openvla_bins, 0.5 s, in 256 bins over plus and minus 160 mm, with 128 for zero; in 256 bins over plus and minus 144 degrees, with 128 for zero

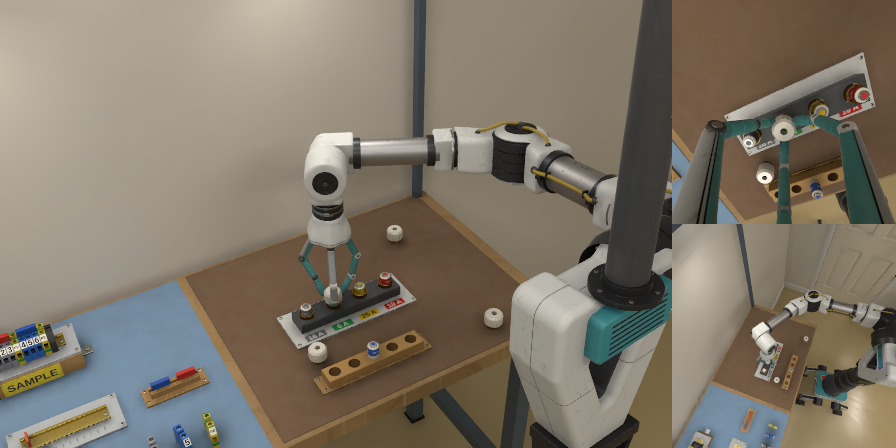R -6 142 1555, 4 81 59, 90 22 -38, 30, tips 0 -21 199, 19 10 199, -18 11 199. Base. Camera 1090, -5 -81 -59

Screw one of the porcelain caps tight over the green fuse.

127 128 128 131 172 160 22 128 129 128 127 128 128 129 127 128 128 128 128
